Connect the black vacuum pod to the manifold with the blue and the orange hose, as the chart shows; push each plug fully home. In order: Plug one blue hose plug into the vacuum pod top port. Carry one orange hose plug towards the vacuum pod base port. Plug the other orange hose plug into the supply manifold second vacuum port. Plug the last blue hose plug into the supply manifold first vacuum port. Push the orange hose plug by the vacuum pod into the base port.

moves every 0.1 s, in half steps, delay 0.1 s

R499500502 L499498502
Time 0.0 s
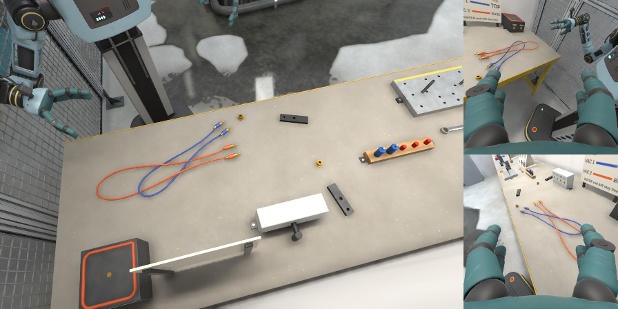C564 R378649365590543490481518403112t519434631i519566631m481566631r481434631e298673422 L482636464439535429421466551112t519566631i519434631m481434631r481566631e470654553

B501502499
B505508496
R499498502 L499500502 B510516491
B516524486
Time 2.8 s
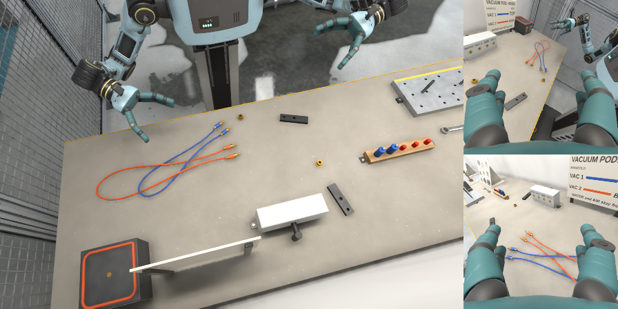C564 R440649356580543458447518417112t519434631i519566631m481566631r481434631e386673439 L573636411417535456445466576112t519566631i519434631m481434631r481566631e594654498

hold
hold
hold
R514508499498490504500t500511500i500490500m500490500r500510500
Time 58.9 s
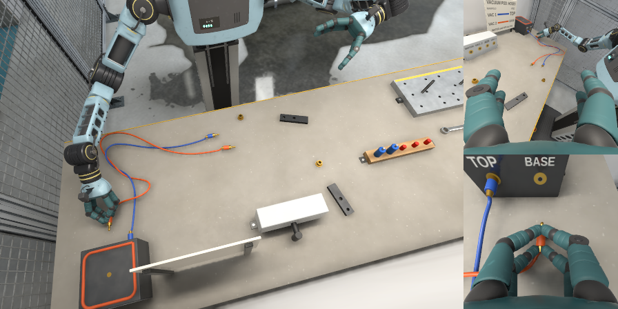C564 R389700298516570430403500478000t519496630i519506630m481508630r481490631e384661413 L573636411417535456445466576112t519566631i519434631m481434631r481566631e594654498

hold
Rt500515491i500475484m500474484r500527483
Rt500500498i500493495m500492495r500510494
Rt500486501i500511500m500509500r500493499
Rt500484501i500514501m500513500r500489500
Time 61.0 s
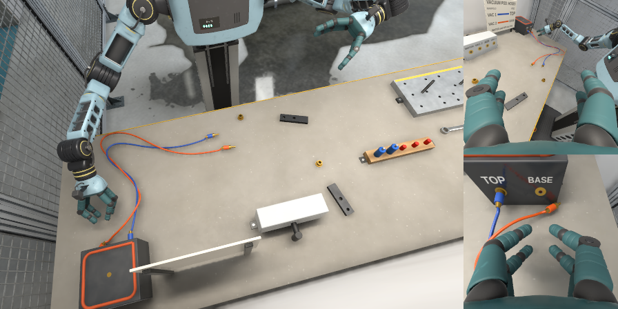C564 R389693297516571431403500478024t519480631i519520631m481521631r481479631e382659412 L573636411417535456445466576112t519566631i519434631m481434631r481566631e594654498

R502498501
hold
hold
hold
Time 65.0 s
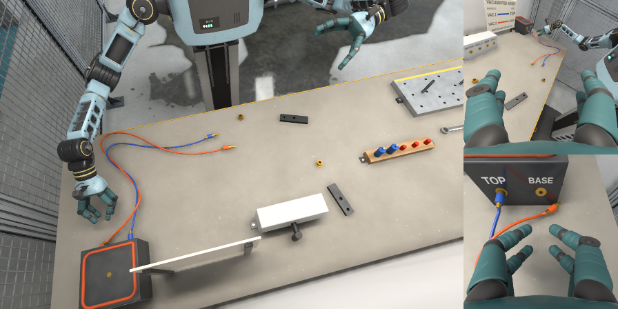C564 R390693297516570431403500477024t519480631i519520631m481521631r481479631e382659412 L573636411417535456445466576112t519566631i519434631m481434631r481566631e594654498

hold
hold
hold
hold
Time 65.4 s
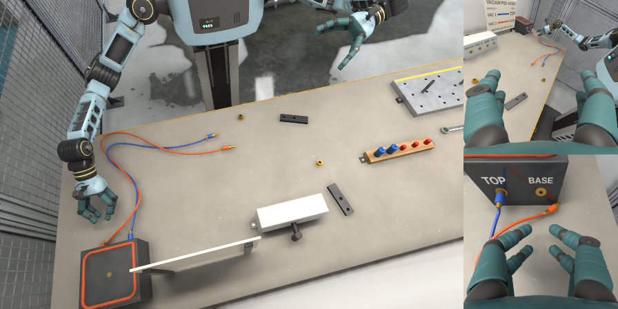C564 R390693297516570431403500477024t519480631i519520631m481521631r481479631e382659412 L573636411417535456445466576112t519566631i519434631m481434631r481566631e594654498

hold
hold
hold
hold
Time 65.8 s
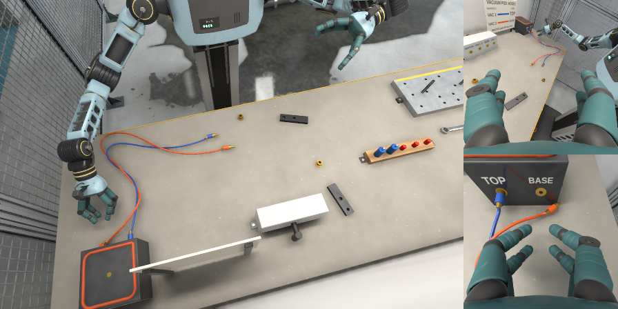C564 R390693297516570431403500477024t519480631i519520631m481521631r481479631e382659412 L573636411417535456445466576112t519566631i519434631m481434631r481566631e594654498

hold
hold
hold
hold
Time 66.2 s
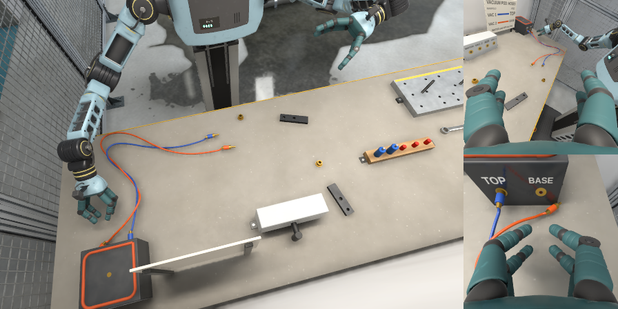C564 R390693297516570431403500477024t519480631i519520631m481521631r481479631e382659412 L573636411417535456445466576112t519566631i519434631m481434631r481566631e594654498

hold
hold
hold
hold
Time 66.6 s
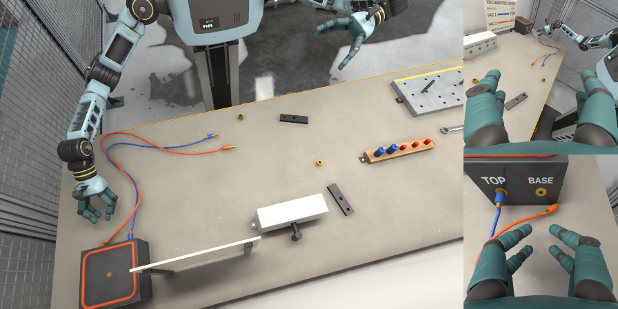C564 R390693297516570431403500477024t519480631i519520631m481521631r481479631e382659412 L573636411417535456445466576112t519566631i519434631m481434631r481566631e594654498

hold
hold
hold
hold
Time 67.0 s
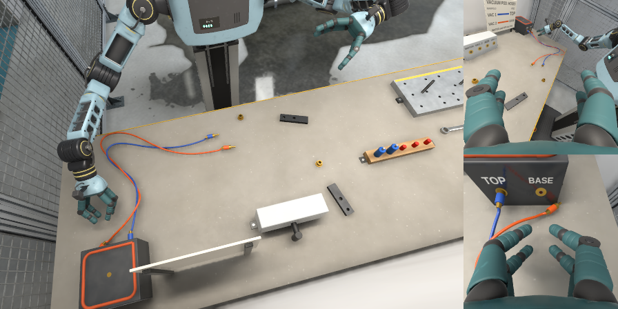C564 R390693297516570431403500477024t519480631i519520631m481521631r481479631e382659412 L573636411417535456445466576112t519566631i519434631m481434631r481566631e594654498

hold
hold
hold
hold
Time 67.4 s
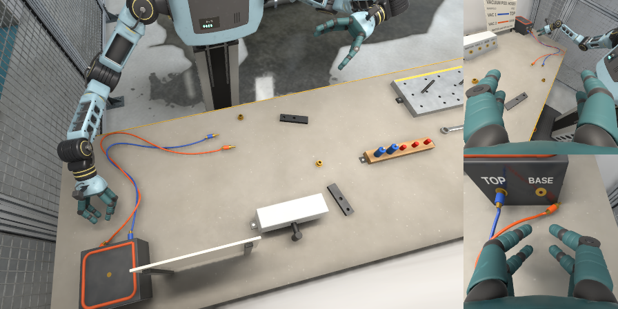C564 R390693297516570431403500477024t519480631i519520631m481521631r481479631e382659412 L573636411417535456445466576112t519566631i519434631m481434631r481566631e594654498

hold
hold
hold
hold
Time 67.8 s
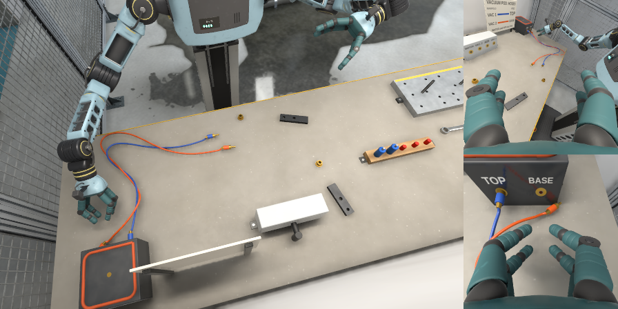C564 R390693297516570431403500477024t519480631i519520631m481521631r481479631e382659412 L573636411417535456445466576112t519566631i519434631m481434631r481566631e594654498

hold
hold
hold
hold
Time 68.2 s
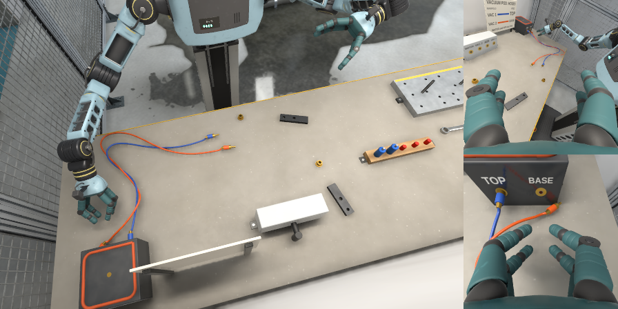C564 R390693297516570431403500477024t519480631i519520631m481521631r481479631e382659412 L573636411417535456445466576112t519566631i519434631m481434631r481566631e594654498

hold
hold
hold
hold
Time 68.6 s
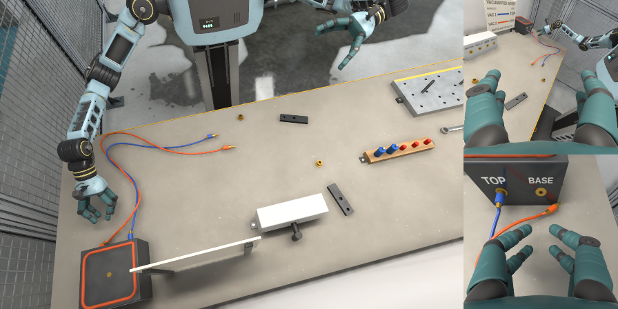C564 R390693297516570431403500477024t519480631i519520631m481521631r481479631e382659412 L573636411417535456445466576112t519566631i519434631m481434631r481566631e594654498

hold
hold
hold
hold
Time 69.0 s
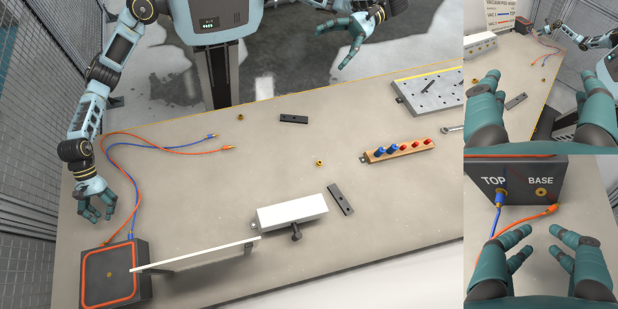C564 R390693297516570431403500477024t519480631i519520631m481521631r481479631e382659412 L573636411417535456445466576112t519566631i519434631m481434631r481566631e594654498

hold
hold
hold
hold
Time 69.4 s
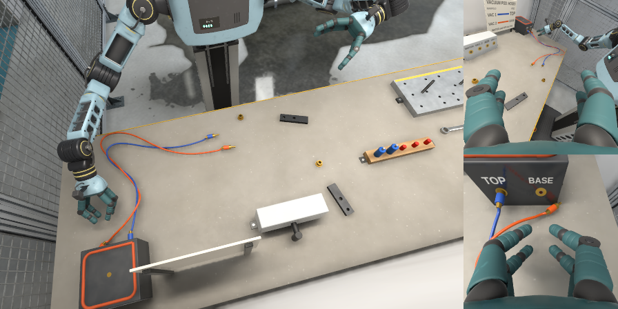C564 R390693297516570431403500477024t519480631i519520631m481521631r481479631e382659412 L573636411417535456445466576112t519566631i519434631m481434631r481566631e594654498

hold
hold
hold
hold
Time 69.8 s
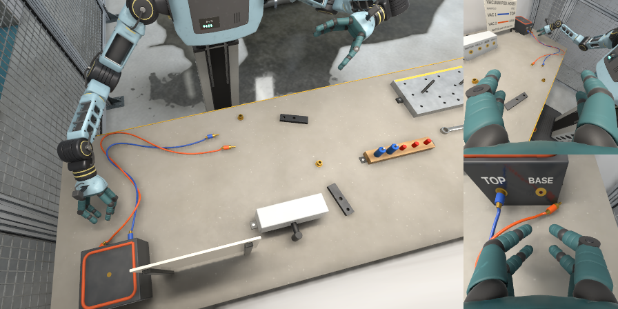C564 R390693297516570431403500477024t519480631i519520631m481521631r481479631e382659412 L573636411417535456445466576112t519566631i519434631m481434631r481566631e594654498

hold
hold
hold
hold
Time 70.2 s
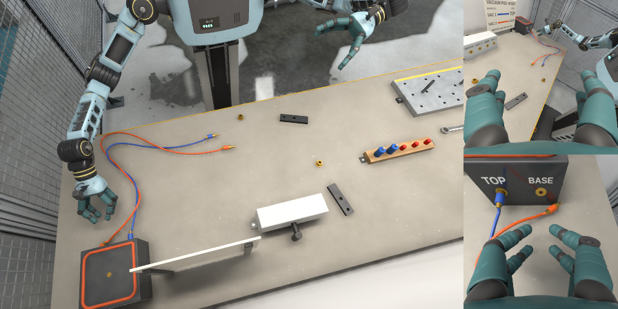C564 R390693297516570431403500477024t519480631i519520631m481521631r481479631e382659412 L573636411417535456445466576112t519566631i519434631m481434631r481566631e594654498

hold
hold
hold
hold
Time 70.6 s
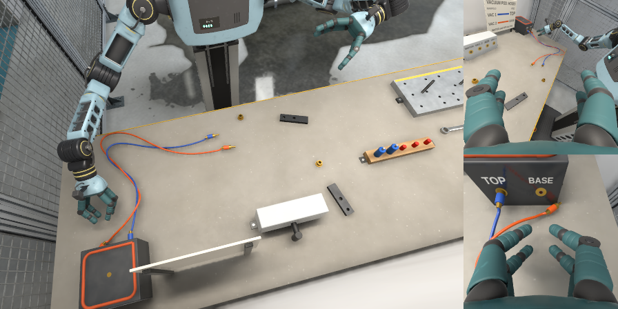C564 R390693297516570431403500477024t519480631i519520631m481521631r481479631e382659412 L573636411417535456445466576112t519566631i519434631m481434631r481566631e594654498

hold
hold
hold
hold
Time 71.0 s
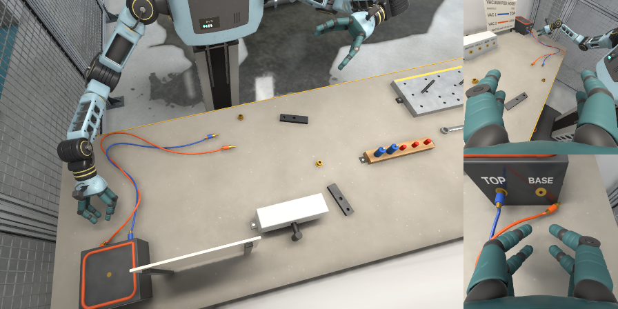C564 R390693297516570431403500477024t519480631i519520631m481521631r481479631e382659412 L573636411417535456445466576112t519566631i519434631m481434631r481566631e594654498

hold
hold
hold
hold
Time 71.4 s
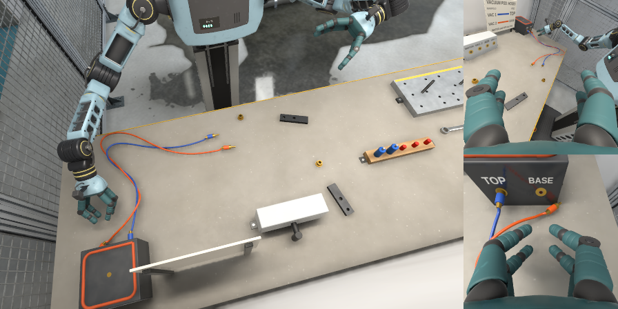C564 R390693297516570431403500477024t519480631i519520631m481521631r481479631e382659412 L573636411417535456445466576112t519566631i519434631m481434631r481566631e594654498

hold
hold
hold
hold
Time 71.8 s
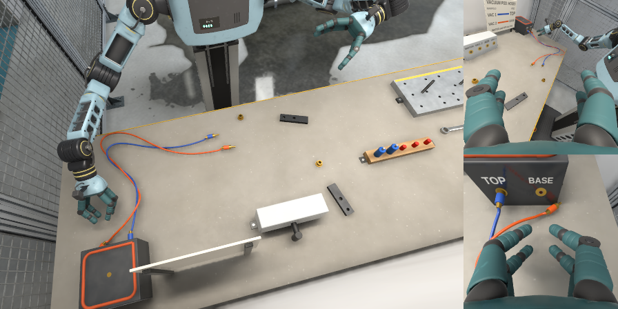C564 R390693297516570431403500477024t519480631i519520631m481521631r481479631e382659412 L573636411417535456445466576112t519566631i519434631m481434631r481566631e594654498

hold
hold
hold
hold
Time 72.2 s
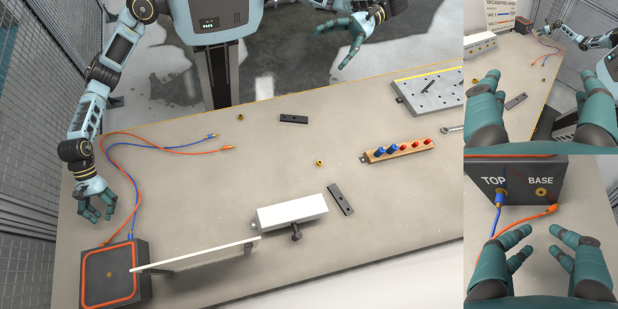C564 R390693297516570431403500477024t519480631i519520631m481521631r481479631e382659412 L573636411417535456445466576112t519566631i519434631m481434631r481566631e594654498

hold
hold
hold
hold
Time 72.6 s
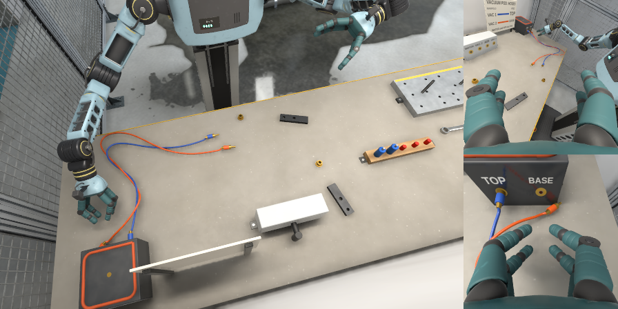C564 R390693297516570431403500477024t519480631i519520631m481521631r481479631e382659412 L573636411417535456445466576112t519566631i519434631m481434631r481566631e594654498

hold
hold
hold
hold
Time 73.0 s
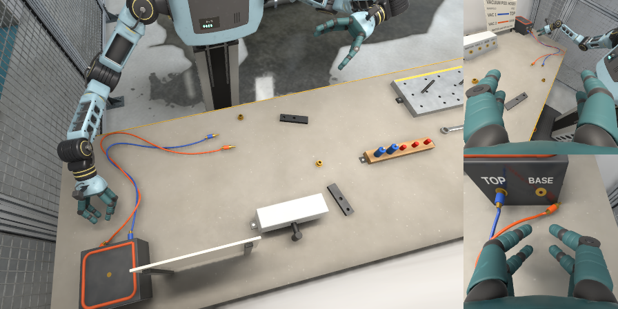C564 R390693297516570431403500477024t519480631i519520631m481521631r481479631e382659412 L573636411417535456445466576112t519566631i519434631m481434631r481566631e594654498

R500472504
R503444506501498498500
R516414520501492498500e481482506
R533398536501482498500
